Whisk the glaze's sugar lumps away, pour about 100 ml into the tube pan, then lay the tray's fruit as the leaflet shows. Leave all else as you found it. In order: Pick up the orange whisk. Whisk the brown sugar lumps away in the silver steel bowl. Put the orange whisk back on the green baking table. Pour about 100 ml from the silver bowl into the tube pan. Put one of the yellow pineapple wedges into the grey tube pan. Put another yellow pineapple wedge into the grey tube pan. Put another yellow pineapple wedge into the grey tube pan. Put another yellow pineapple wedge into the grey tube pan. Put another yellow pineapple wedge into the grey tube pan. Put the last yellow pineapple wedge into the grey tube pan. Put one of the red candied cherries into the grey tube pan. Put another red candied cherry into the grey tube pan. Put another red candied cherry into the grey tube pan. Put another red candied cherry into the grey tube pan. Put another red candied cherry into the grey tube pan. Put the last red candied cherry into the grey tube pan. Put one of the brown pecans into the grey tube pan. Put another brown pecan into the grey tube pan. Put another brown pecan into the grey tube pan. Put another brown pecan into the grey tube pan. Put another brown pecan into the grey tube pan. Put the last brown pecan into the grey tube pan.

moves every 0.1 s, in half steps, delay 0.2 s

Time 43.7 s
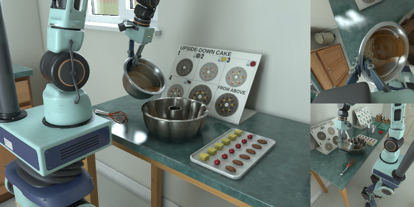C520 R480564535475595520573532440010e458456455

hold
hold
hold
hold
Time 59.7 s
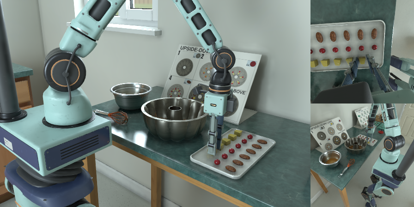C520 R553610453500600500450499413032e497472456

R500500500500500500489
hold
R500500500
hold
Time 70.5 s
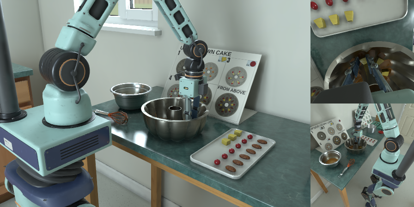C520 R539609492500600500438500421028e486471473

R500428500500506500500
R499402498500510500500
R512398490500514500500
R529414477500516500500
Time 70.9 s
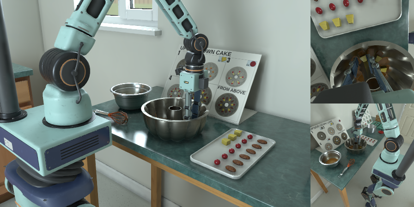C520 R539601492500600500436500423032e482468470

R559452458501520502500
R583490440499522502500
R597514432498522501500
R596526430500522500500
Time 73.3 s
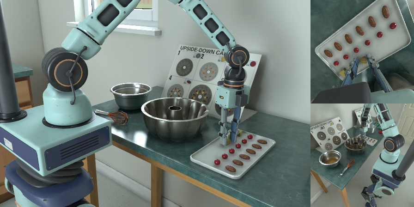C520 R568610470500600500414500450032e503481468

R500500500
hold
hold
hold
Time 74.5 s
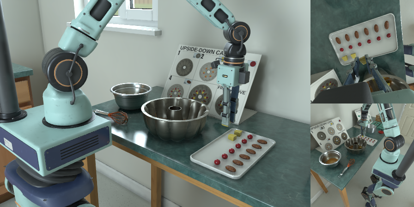C520 R566590472501600500437501422023e493471463

R420490605499426502500
R421494602499430502500
R427502592501434502500
R439510576501442502500
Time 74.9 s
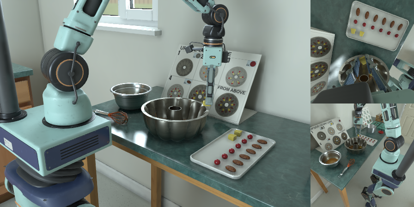C520 R551581492500600500491500400023e481465463

R462524549501458502500
R482534524501476502500
R497524505501490502500
hold
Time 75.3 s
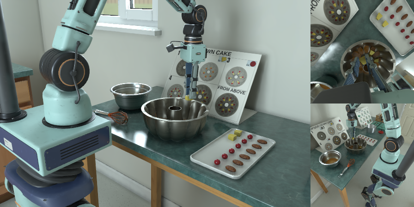C520 R538583508500600499534499406023e478464466

R502500499502500499500
hold
hold
R500512500
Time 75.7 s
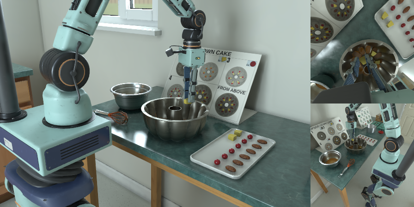C520 R538586509500600499538500407023e479465467

R500530500
R500558500e526516511
R500576500
R500578500
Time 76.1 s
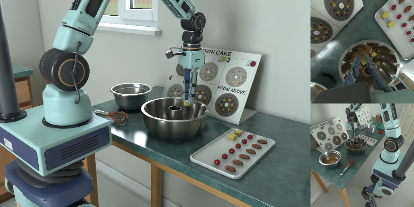C520 R538589509500600500538500407023e480466468

R501568502
R500548500
R499532498501502498505
R499516498
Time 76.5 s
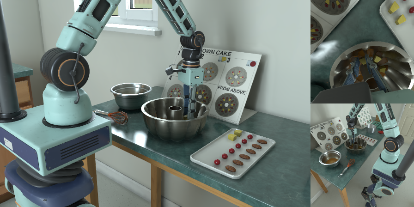C520 R538604509499600499538500407023e488472473

R498504501500500500500
hold
R501500502
hold
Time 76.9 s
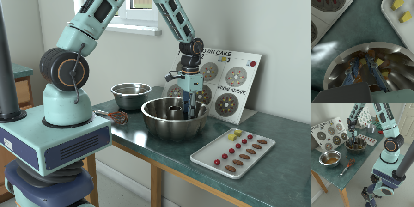C520 R537609508500600500537500407028e489474474

hold
hold
R501484502500504500500
R501464502500508500504
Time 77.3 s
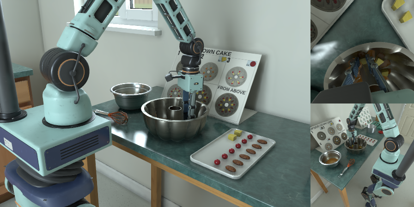C520 R537609509500600500537500407028e489474474

R500432500500514500500
R501408496500520500500
R509400489500524500500
R524410481500530500500
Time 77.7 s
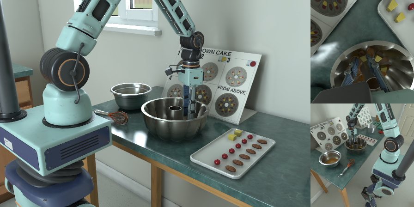C520 R538601509500600500532500405032e485470472

R551446462500536500500
R579482442500540500500
R593506427501542502500
R598514423501544502500
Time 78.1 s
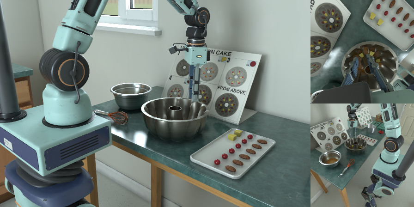C520 R543583504501600500510500401032e479465466

R595518426500544500500
R590526430499542498500
R576546440499540498500
R556564457499536498500
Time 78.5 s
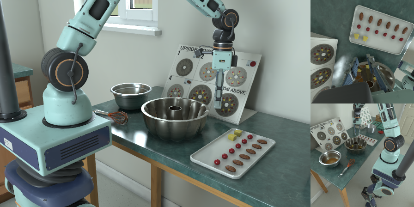C520 R564585489499600500478500402032e491471465

R529560479499526498500
R511542495499514498500
R502520499499506498500
R500508500499502498500
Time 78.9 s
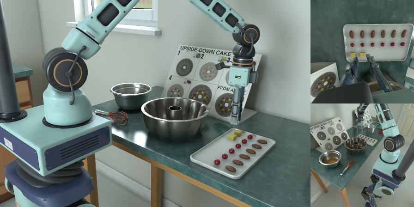C520 R576596479499600500453500412032e503480466

hold
hold
R498510499
R497522497
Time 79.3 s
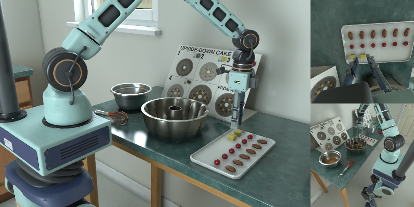C520 R577599479500600500451500413032e503482467

R497538497
R497548497
R498544499
R500528500
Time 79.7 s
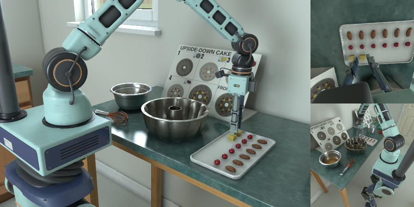C520 R576603479500600500451500413032e505483467

R499514502
hold
R500500500
R500498500500500500489
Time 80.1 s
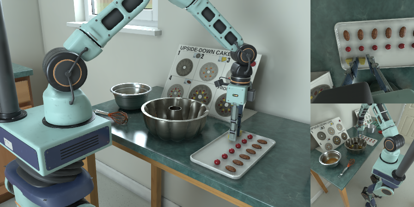C520 R576610479500600500451500413032e507486468

hold
hold
hold
hold
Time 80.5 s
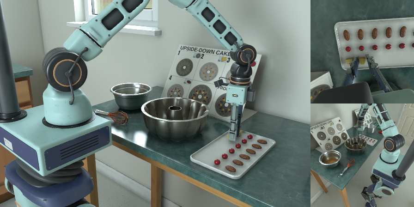C520 R576610479500600500451500413026e507486468

hold
R500486500500492500500
R500468500500482500500
R499440498500464500500
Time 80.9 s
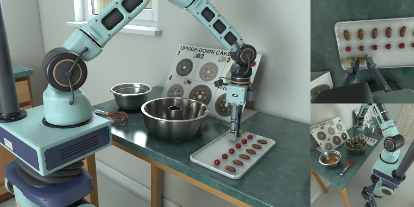C520 R576610479500600500451500413023e507486468

R498416501500446500500
R486400510501428502500
R469402522499414502500
R443428542498406501500
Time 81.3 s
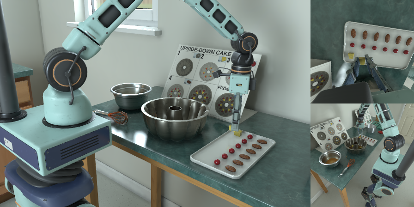C520 R576598479500600500475500403023e503480464

R423454556500402500500
R409478566501404502500
R408492569499410502500
R403496574499408502500
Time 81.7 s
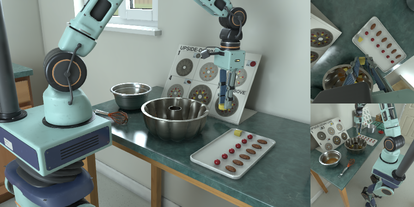C520 R564582487501600500542500409023e491470460

R402494572501410502500
R403494568501412502500
R408498569501412502500
R420506561501420502500
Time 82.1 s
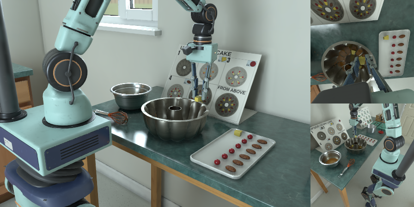C520 R543580502500600500590499456023e481464459

R435518548501430502500
R462526528501452502500
R485528513501474502500
R496520501501490502500
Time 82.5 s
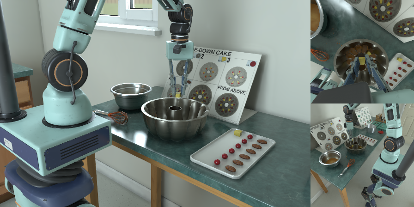C520 R526581514500600500599500515023e477462461

hold
hold
hold
R500512500
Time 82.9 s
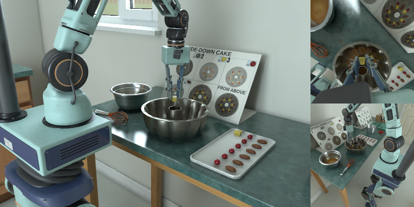C520 R524586516500600500596500527023e478463462

R498530501
R496558501499500498500
R496578501e538524522
R498580499
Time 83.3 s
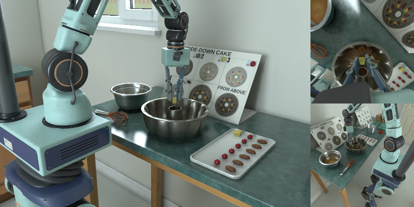C520 R523588516500600500596500527023e480464463

R499570498
R500550500
R500530500500498500505
R500514500
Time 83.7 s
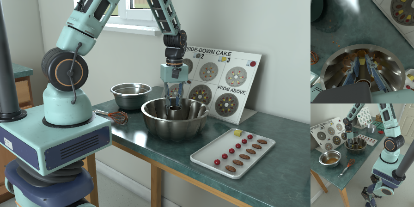C520 R523605516500600500596500527023e487470468

hold
hold
hold
hold
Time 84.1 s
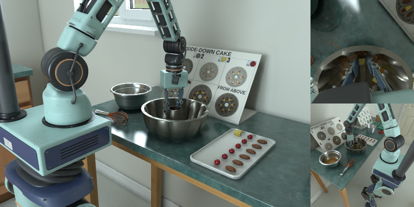C520 R523609516500600500596500527028e489472470

R501484502
R501462502500498500504
R500428500500494500500
R503402497500490500500
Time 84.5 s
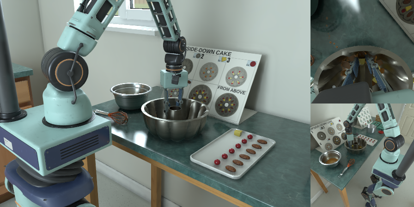C520 R523608516500600500596500527028e489471469

R516396489500488500500
R534410482500486500500
R569448465501482502500
R597484453499480502500
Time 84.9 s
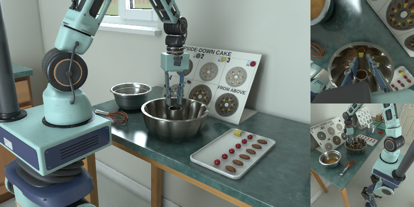C520 R524589515501600500594499533032e481464462

R613506444498480501500
R615512444500482500500
R615512444500482500500
R616514441500480500500
